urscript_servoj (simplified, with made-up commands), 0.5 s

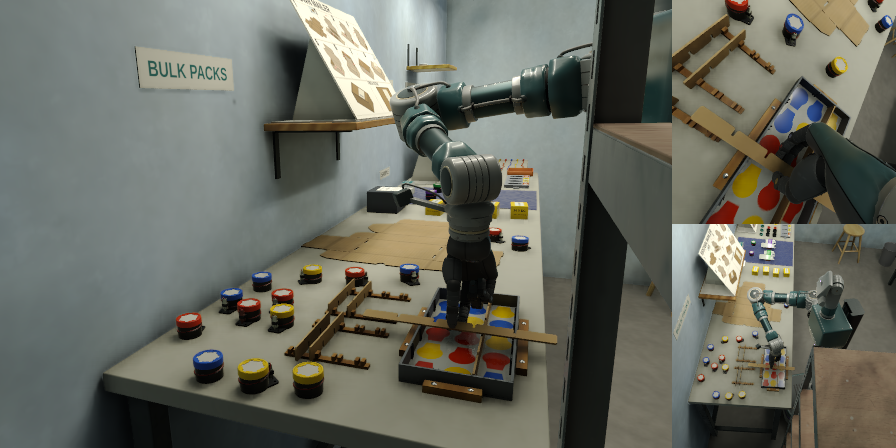R joints 83 25 -111 126 -107 81 31, 331 10 36, 14 48 -87, -24 -83 -50, 16, tips 16 33 123, 24 64 125, 6 64 124, -10 41 60, -21 40 54. Torso joints 693. Base. Camera 427 739 367, 11 -97 -23, -99 -11 -3
servoj([1.4453, 0.4378, -1.9365, 2.2003, -1.8594, 1.4157, 0.5328])
rq_move(212)
set_thumb([0.016, 0.033, 0.123])
set_index([0.024, 0.064, 0.125])
set_middle([0.006, 0.064, 0.124])
set_ring([-0.010, 0.041, 0.060])
set_little([-0.021, 0.040, 0.054])
set_torso([0.693])
set_base([0.000, 0.000, 0.0000])

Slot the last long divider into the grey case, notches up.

servoj([1.4544, 0.4348, -1.9242, 2.2041, -1.8427, 1.4236, 0.5339])
rq_move(226)
set_thumb([0.015, 0.034, 0.125])
set_index([0.024, 0.060, 0.126])
set_middle([0.006, 0.060, 0.125])
set_ring([-0.010, 0.040, 0.066])
set_little([-0.021, 0.039, 0.059])
set_base([0.000, 0.000, 0.0001])
